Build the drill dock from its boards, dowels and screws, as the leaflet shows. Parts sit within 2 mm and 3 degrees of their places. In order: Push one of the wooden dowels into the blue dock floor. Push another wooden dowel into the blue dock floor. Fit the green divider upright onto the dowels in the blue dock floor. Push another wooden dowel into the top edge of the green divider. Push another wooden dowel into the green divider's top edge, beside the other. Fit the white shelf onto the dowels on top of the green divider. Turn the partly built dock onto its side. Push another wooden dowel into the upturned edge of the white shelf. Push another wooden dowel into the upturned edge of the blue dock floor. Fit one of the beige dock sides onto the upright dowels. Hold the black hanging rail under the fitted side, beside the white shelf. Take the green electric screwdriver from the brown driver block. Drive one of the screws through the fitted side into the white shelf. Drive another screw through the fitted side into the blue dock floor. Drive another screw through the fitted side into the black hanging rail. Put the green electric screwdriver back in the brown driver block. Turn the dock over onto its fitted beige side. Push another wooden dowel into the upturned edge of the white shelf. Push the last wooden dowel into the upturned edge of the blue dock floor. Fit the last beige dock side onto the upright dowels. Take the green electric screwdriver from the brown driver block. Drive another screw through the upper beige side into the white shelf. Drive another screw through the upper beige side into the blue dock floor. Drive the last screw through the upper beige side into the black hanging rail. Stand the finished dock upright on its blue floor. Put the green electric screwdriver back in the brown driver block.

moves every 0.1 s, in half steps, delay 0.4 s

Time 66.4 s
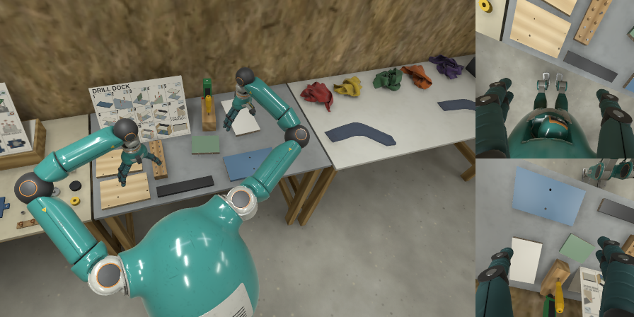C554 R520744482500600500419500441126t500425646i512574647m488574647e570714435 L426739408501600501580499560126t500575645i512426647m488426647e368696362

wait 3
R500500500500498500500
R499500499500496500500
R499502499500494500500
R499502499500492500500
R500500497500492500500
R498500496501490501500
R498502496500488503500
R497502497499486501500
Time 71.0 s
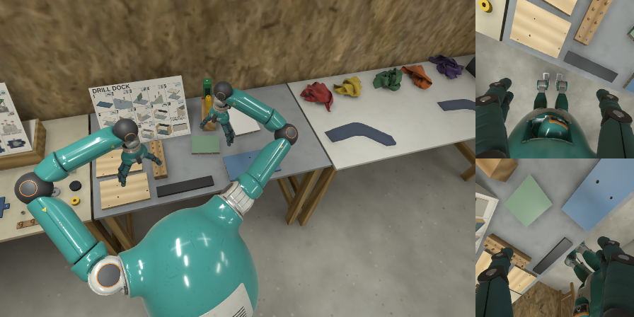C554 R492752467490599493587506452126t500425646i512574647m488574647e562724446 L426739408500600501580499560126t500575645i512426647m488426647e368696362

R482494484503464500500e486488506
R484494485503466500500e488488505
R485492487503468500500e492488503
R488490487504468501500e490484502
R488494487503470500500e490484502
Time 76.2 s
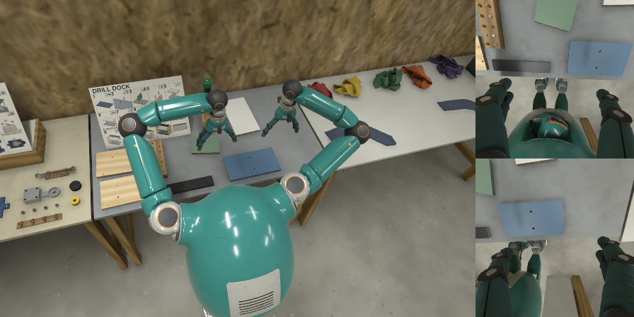C554 R562744468500600500596500529126t500425646i512574647m488574647e627710440 L495739446501600500596499528126t500575645i512426647m488426647e425695423

L478512510t500495500i500505500m500505500
L456524522t500488500i500512500m500512500
L432538533t500488500i500512500m500512500
L417546541t500490500i500511500m500511500
L410550543t500493500i500511500m500511500
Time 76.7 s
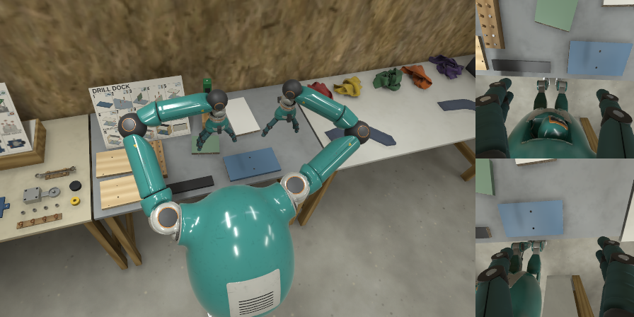C554 R562744468500600500596500529126t500425646i512574647m488574647e627710440 L494740446501600500596499528126t500575645i512426647m488426647e425695423

L409550545t500495500i500511500m500511500
L410550546t500495500i500511500m500511500
L412548545t500494500i500511500m500511500e458532478
L412548545t500492500i500511500m500511500e463526478
L412550545t500492500i500511500m500511500
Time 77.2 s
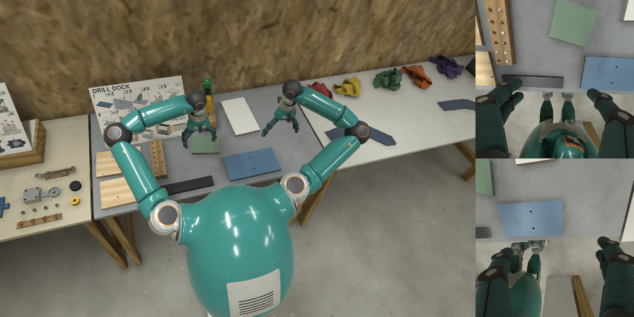C554 R562744468500600500596500529126t500425646i512574647m488574647e627710440 L474751456501600500596499528098t500559646i512444647m488444647e411705420

L409550545t500491500i500512500m500512500
L409550545t500491500i500512500m500512500
L412548545t500491500i500512500m500512500
L412550545t500491500i500513500m500513500
L410550546t500489500i500513500m500513500
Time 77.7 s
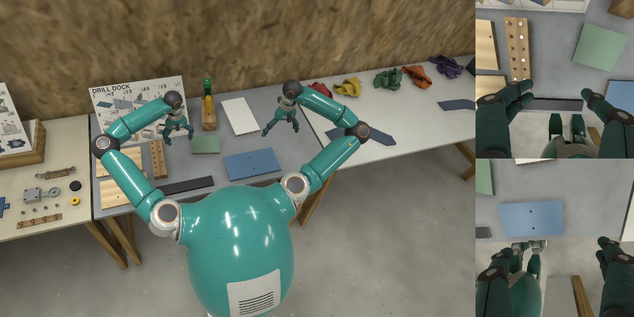C554 R562744468500600500596500529126t500425646i512574647m488574647e627710440 L449765469501600500596499528072t500549646i512460647m488460647e399714414

L415550544t500488500i500513500m500513500
L432544533t500487499i500506499m500506499
L455538524t500487499i500505499m500505499
L477536514t500487500
L489534506t500496499i500504499m500504499
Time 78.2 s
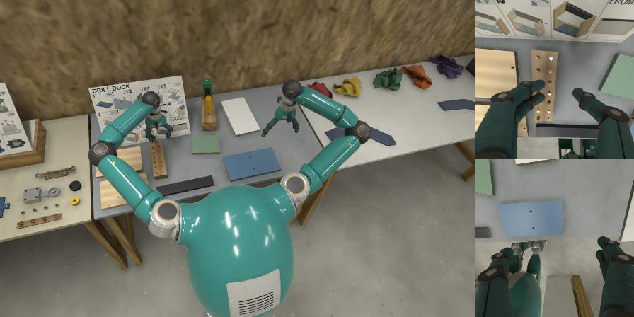C554 R562744468500600500596500529126t500425646i512574647m488574647e627710440 L424779481501600500596499528039t500535646i512479647m488479647e395723412

L496522502t500483493i500516495m500516495
Lt500496499i500502500m500502500
Lt500482493i500510496m500510496
Lt500505504i500493503m500493503
Lt500505503
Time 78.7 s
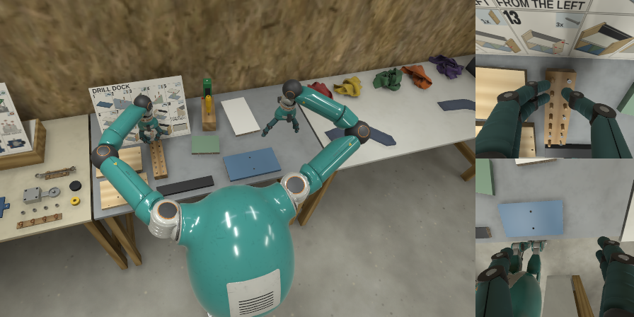C554 R562744468500600500596500529126t500425646i512574647m488574647e627710440 L415789486500600500596500528016t500519645i512486646m488486646e395729414

Li500492503m500492503
L500502500
L499506501
L496514502497498500500
L496522502
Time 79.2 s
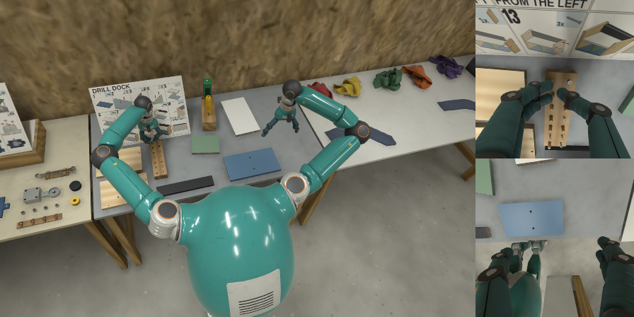C554 R562744468500600500596500529126t500425646i512574647m488574647e627710440 L415789486500600501596500528008t500513645i512488646m488488646e395729414

L496524502
L499520501
L500512500
L500506500
hold
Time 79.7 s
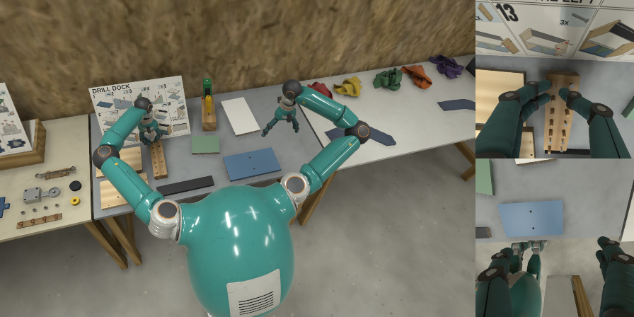C554 R562744468500600500596500529126t500425646i512574647m488574647e627710440 L414793486500600499596500529012t500515645i512486647m488486647e395731414

hold
hold
hold
hold
Lt500496500i500505500m500505500
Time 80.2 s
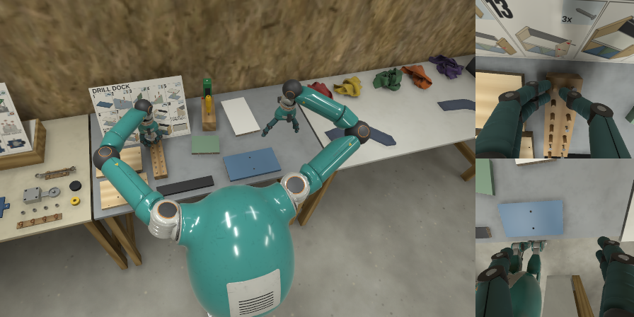C554 R562744468500600500596500529126t500425646i512574647m488574647e627710440 L414795486500600499596500529012t500515645i512486647m488486647e395732415

hold
Lt500496500i500505500m500505500
Lt500496500i500505500m500506500
Lt500496500i500505500m500506500
Lt500499499i500502499m500501499
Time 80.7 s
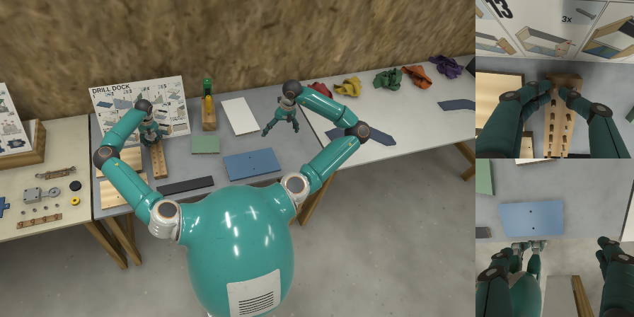C554 R562744468500600500596500529126t500425646i512574647m488574647e627710440 L414795486500600499596500529008t500513645i512488647m488488647e395732415

L500502500t500497498i500504498m500502498
hold
Lt500496498i500504498m500502499
Lt500496499
hold
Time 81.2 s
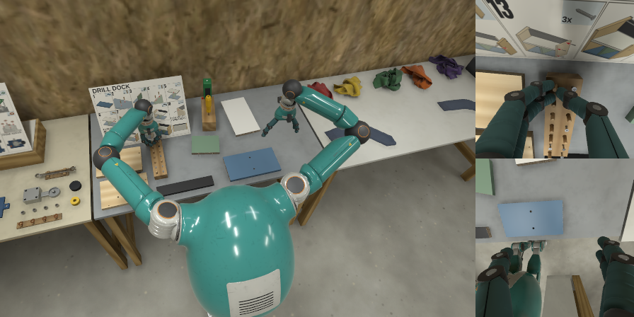C554 R562744468500600500596500529126t500425646i512574647m488574647e627710440 L414795486500600499596500529000t500510645i512491647m488494646e395732415

hold
hold
hold
hold
hold
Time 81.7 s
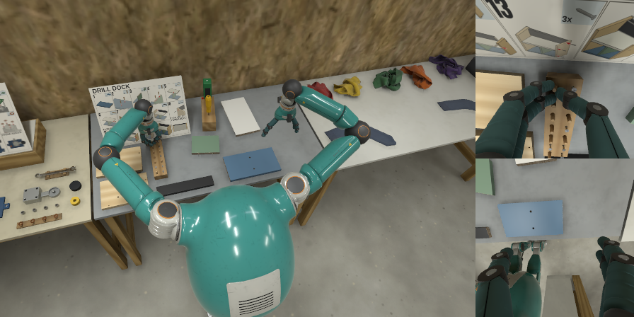C554 R562744468500600500596500529126t500425646i512574647m488574647e627710440 L414795486500600499596500529000t500509645i512491647m488496645e395732415

hold
hold
hold
hold
hold
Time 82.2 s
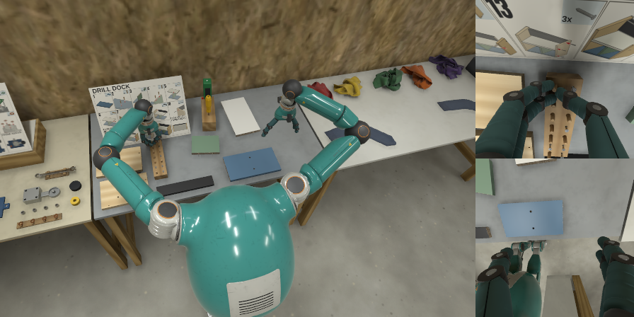C554 R562744468500600500596500529126t500425646i512574647m488574647e627710440 L414795486500600499596500529000t500509645i512491647m488496645e395732415

hold
hold
hold
hold
hold
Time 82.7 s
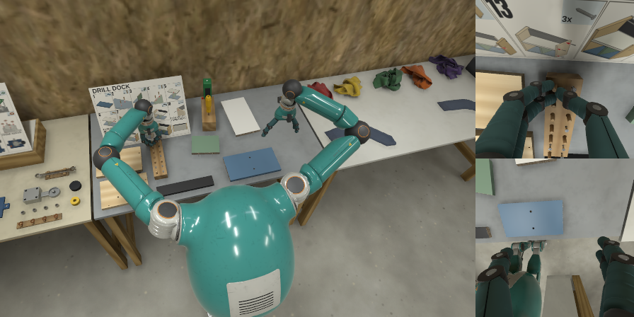C554 R562744468500600500596500529126t500425646i512574647m488574647e627710440 L414795486500600499596500529000t500509645i512491647m488496645e395732415

hold
L500494500
L500486500e500488497
L500474500e501480499
L503466500
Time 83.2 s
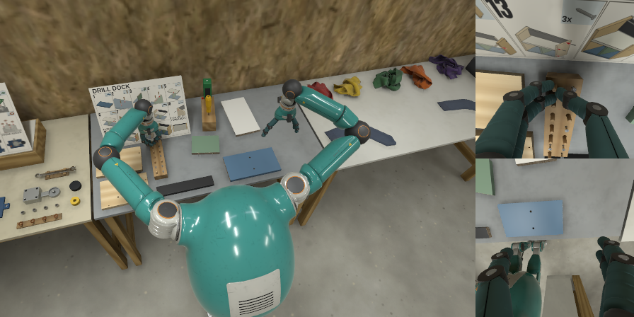C554 R562744468500600500596500529126t500425646i512574647m488574647e627710440 L414795486500600499596500529000t500509645i512491647m488496645e395732415

L508458500
L520456499
L548462495
L577474491
L593484489
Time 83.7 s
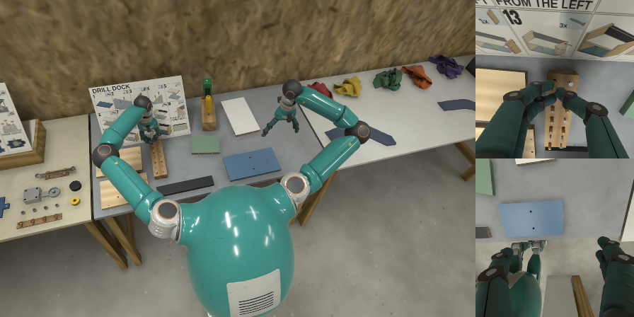C554 R562744468500600500596500529126t500425646i512574647m488574647e627710440 L415789486500600499596500529000t500509645i512491647m488496645e395729414

L600490490
L603492490
L603494490
L601494489
L601496489e543490530
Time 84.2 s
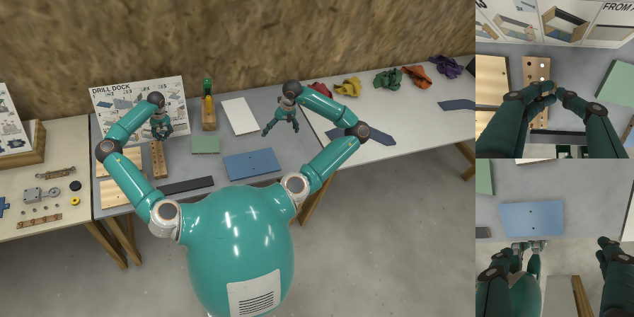C554 R562744468500600500596500529126t500425646i512574647m488574647e627710440 L432781484500600500596500529000t500509645i512491647m488496645e399725417

L601498489e550490534
Re500500500 L603498490e556494534
L603500490e557498532
Re501496499 L603498490e563494532
L600508487
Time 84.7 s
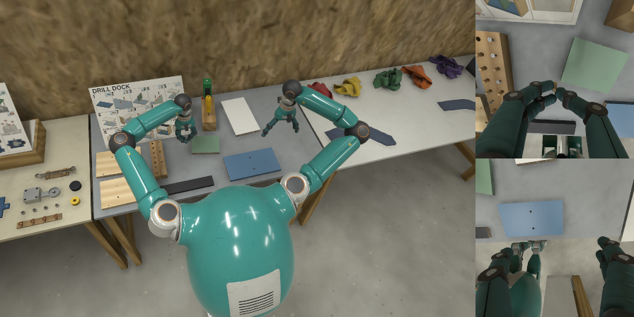C554 R562744468500600500596500529126t500425646i512574647m488574647e627710440 L461780481500600500596500529000t500509645i512491647m488496645e409723425

L602498492
L601508489
L601504489
L603506490
L603508490
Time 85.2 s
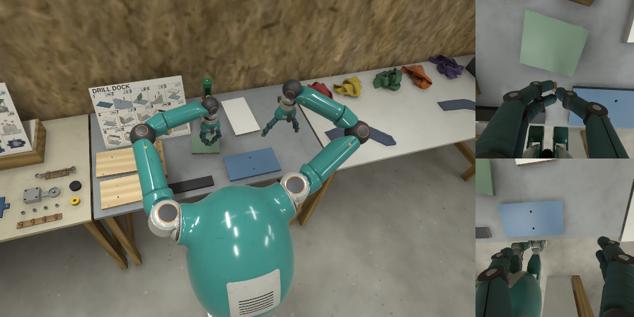C554 R562744468500600500596500529126t500425646i512574647m488574647e627710440 L489780478500600499596500529000t500509645i512491647m488496645e426721434

L601510489
L599510489t500498499i500506498
L585514492
L568518493
L541524496
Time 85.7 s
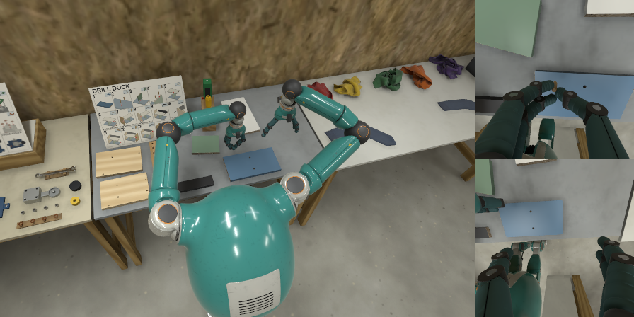C554 R562744468500600500596500529126t500425646i512574647m488574647e627710440 L517782475500600499596500529000t500509645i512491647m488496645e449723440

L520524499
L507516498
hold
L500500500
hold
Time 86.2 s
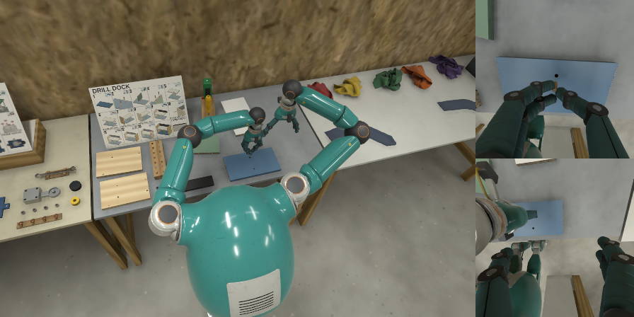C554 R562744468500600500596500529126t500425646i512574647m488574647e627710440 L535787473500600499596500529000t500509645i512492647m488496645e468726439

hold
L499508501
L499514501
L500520503
L500524503
L497522503
L497514503
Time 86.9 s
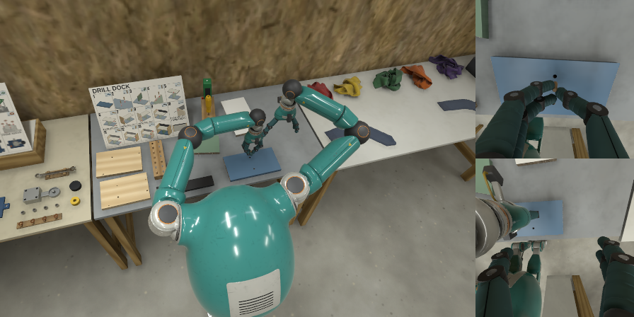C554 R562744468500600500596500529126t500425646i512574647m488574647e627710440 L536789473500600499596500529000t500509645i512492647m488496645e469727439

hold
hold
hold
L501504499
L501508499
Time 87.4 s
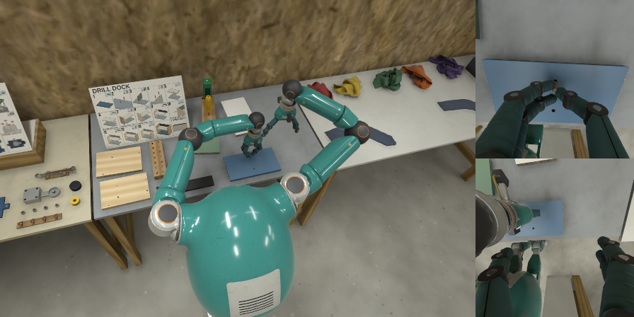C554 R562744468500600500596500529126t500425646i512574647m488574647e627710440 L535794474500600499596500529000t500509645i512492647m488496645e469730440

L500510497
L499512499
L500510500
L500508500
hold
hold
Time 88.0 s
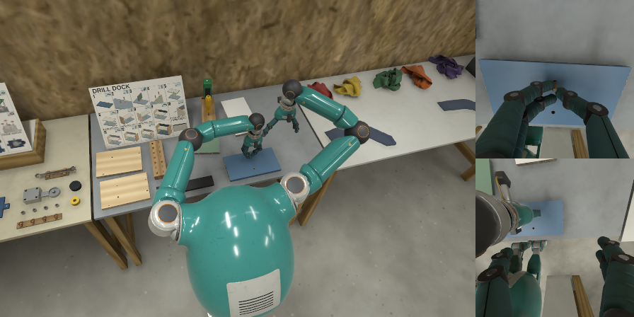C554 R562744468500600500596500529126t500425646i512574647m488574647e627710440 L536795473500600499596500529000t500509645i512492647m488496645e469731440

hold
Lt500498499i500502499
Lt500499500i500501500
Lt500502500i500498500m500498500
Lt500503500i500497500m500497500
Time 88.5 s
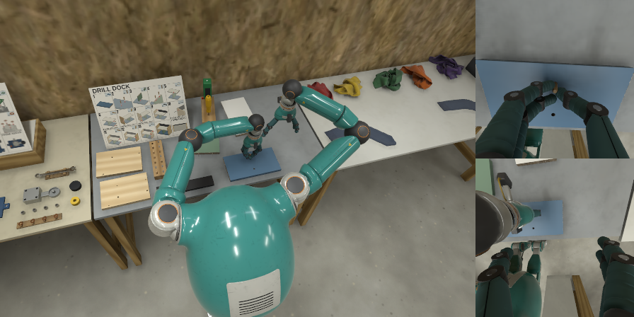C554 R562744468500600500596500529126t500425646i512574647m488574647e627710440 L535797474500600499596500529000t500510645i512492646m488496645e469732440

Lt500504500i500496500m500495500
hold
Li500497500m500495501
Lt500501500m500495501
hold
Lm500497501
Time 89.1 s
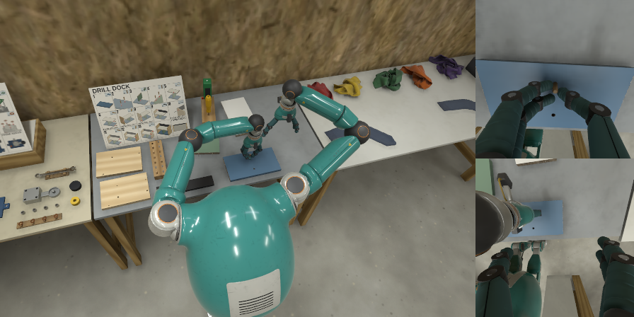C554 R562744468500600500596500529126t500425646i512574647m488574647e627710440 L535797474500600499596500529005t500513645i512489647m488493645e469732440

Lm500498501
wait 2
L500492500
L500482500
L496474499
L490474499
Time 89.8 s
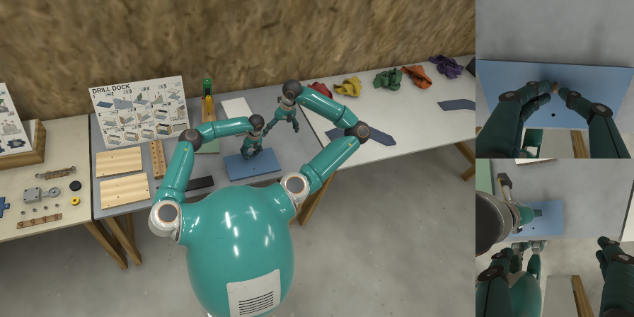C554 R562744468500600500596500529126t500425646i512574647m488574647e627710440 L535797474500600499596500529011t500515645i512486647m488487647e469732440

L482488500501500501500
L477506498
L484516499
L494518500
L497516500500500500500
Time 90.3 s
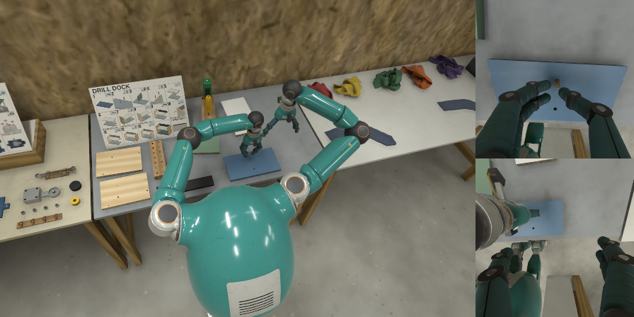C554 R562744468500600500596500529126t500425646i512574647m488574647e627710440 L534792473500600499596500529011t500515645i512486647m488487647e468729440

L497512500
hold
Lt500501501
hold
hold
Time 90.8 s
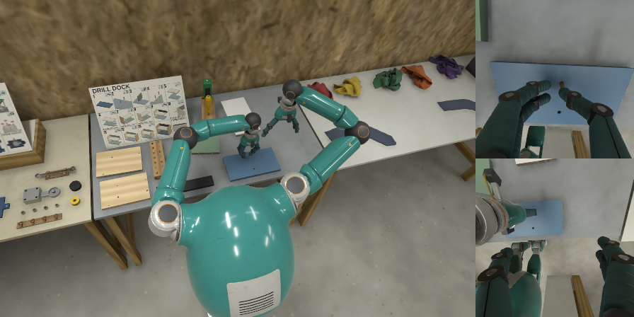C554 R562744468500600500596500529126t500425646i512574647m488574647e627710440 L532794473501600501596499529011t500515645i512486647m488487647e464730440

L497520500
L497528500
L497530500
L494530500t500502502
hold
L493526499
Lt500504503
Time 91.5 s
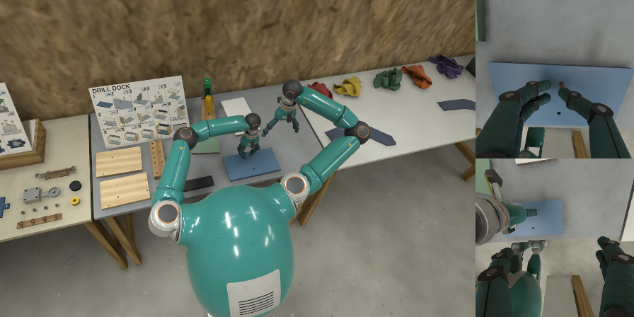C554 R562744468500600500596500529126t500425646i512574647m488574647e627710440 L532795473501600501596498529011t500514644i512486647m488487647e464730440

Lt500504504
Lt500505504
hold
L493524499t500506504
L493506499
L490486499t500506504
L475478501t500505502
L453478501t500500499
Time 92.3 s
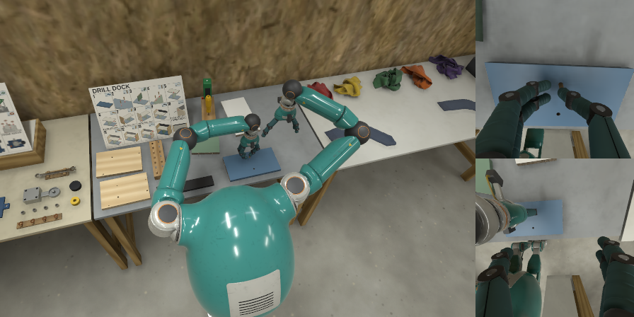C554 R562744467500600500596500529126t500425646i512574647m488574647e627710440 L532795474502600501596497529010t500513645i512486647m488487647e464731440

L422484503t500497497
L394490504t500496497
L381494507e392486486
L380494505
L381494504
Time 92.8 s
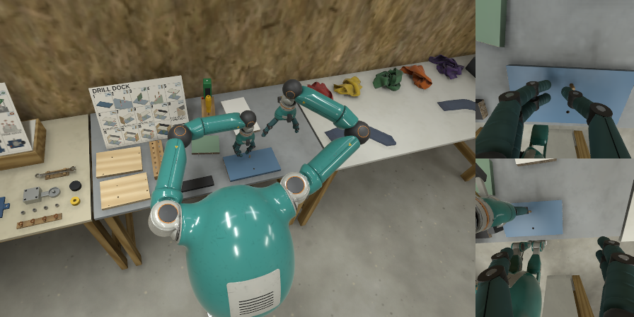C554 R562744468500600500596500529126t500425646i512574647m488574647e627710440 L524791474500600500596500529015t500519648i512486647m488487647e459728441

L383494505
L383494505
L383494505
L383492505
L383494505
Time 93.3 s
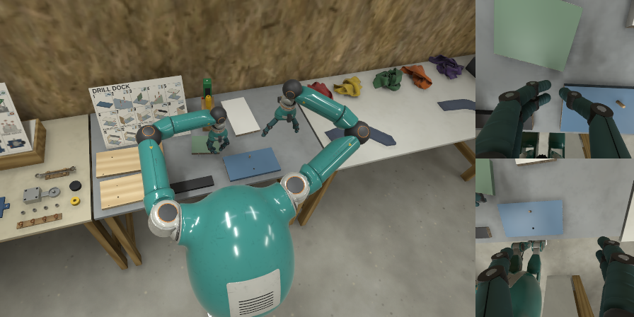C554 R562744468500600500596500529126t500425646i512574647m488574647e627710440 L492789475500600501596499529012t500515645i512486647m488487647e431725437

L383494505e436492451
L383494505
L383494505
L383494505
L381494507
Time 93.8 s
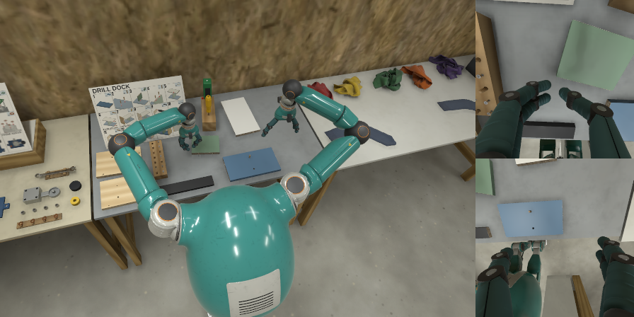C554 R562744468500600500596500529126t500425646i512574647m488574647e627710440 L459787477500600500596500529012t500515645i512486647m488487647e408725425

L387496506
L418502505
L449510503
L475522501
L489528501
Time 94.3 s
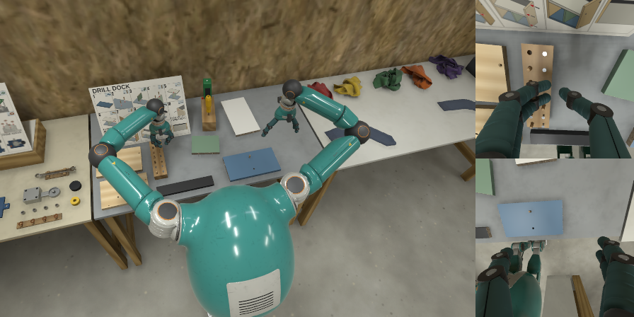C554 R562744468500600500596500529126t500425646i512574647m488574647e627710440 L427785479500600500596500529012t500515645i512486647m488487647e394725412

L494520500
hold
hold
hold
L503506500
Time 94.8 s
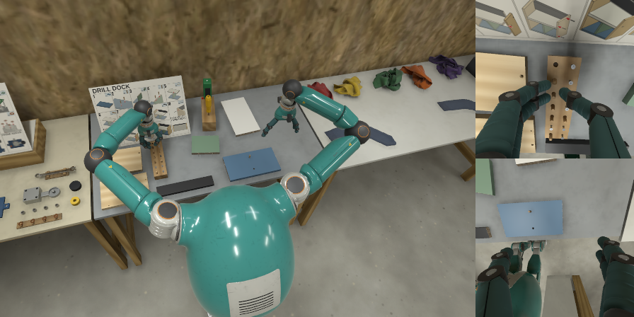C554 R562744468500600500596500529126t500425646i512574647m488574647e627710440 L416789479500600500596500529012t500515645i512486647m488487647e391727409

L503512500
L501520499499502499500
L500524500
L500520500
L501512501e501498501
hold
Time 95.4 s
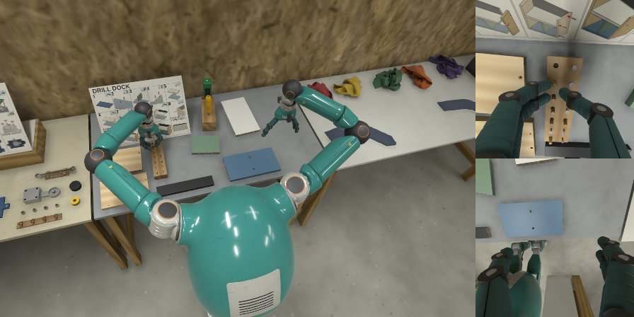C554 R562744468500600500596500529126t500425646i512574647m488574647e627710440 L416791479500600500596500529012t500515645i512486647m488487647e391728409

hold
hold
hold
hold
hold
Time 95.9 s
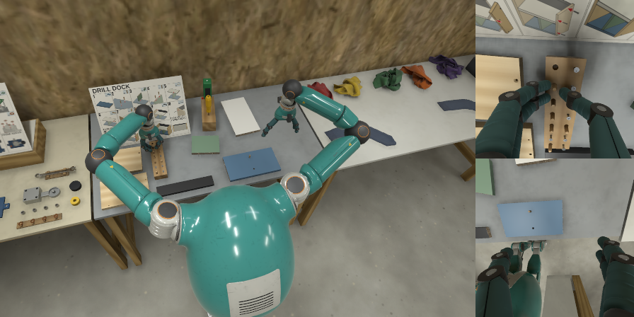C554 R562744468500600500596500529126t500425646i512574647m488574647e627710440 L416795479500600500596500528012t500515645i512486647m488487647e391729409

L499500499
L497500500
hold
hold
hold
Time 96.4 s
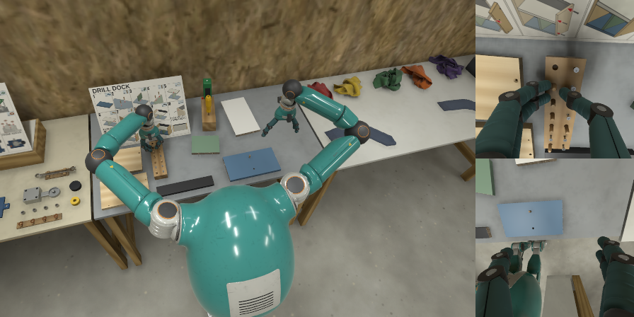C554 R562744468500600500596500529126t500425646i512574647m488574647e627710440 L416795479500600500596500528012t500515645i512486647m488487647e391729409

Lt500496500i500505500m500505500
hold
Lt500496500i500505500m500505500
Lt500496500i500505500m500505500
Lt500496500i500505500m500505500
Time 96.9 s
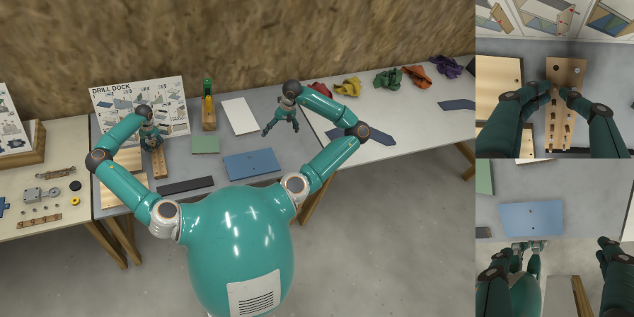C554 R562744468500600500596500529126t500425646i512574647m488574647e627710440 L416795479500600500596500528012t500515645i512486647m488487647e391729409

Lt500499499i500501499m500501499
Lt500497498i500503498m500502498
hold
Lt500496498i500505498m500502499
Lt500496499
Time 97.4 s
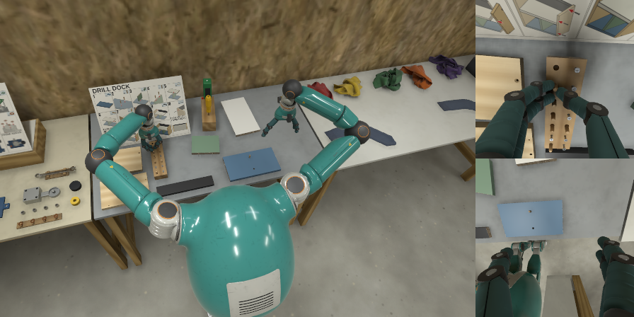C554 R562744468500600500596500529126t500425646i512574647m488574647e627710440 L416795479500600500596500528000t500510646i512491647m488494647e391729409

Lm500501500
hold
Lt500497499
hold
hold
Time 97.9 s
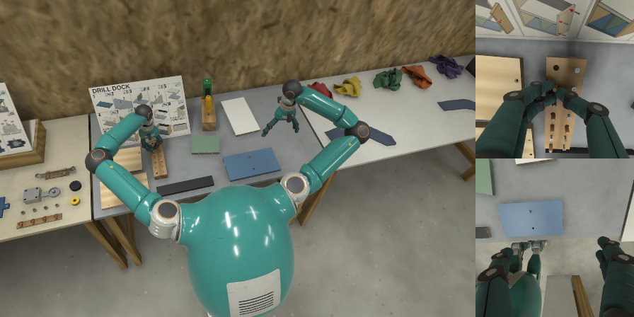C554 R562744468500600500596500529126t500425646i512574647m488574647e627710440 L416795479500600500596500528000t500509645i512491647m488496645e391729409

hold
hold
hold
hold
hold
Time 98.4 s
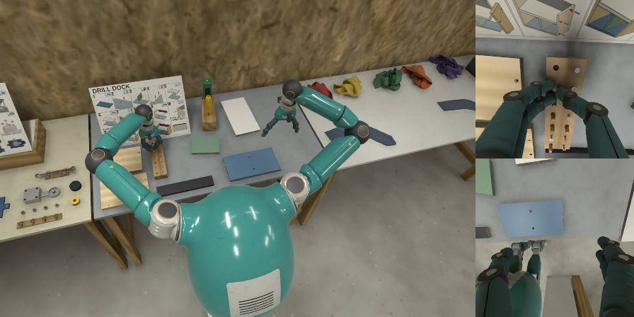C554 R562744468500600500596500529126t500425646i512574647m488574647e627710440 L416795479500600500596500528000t500509645i512491647m488496645e391729409

hold
hold
hold
hold
hold
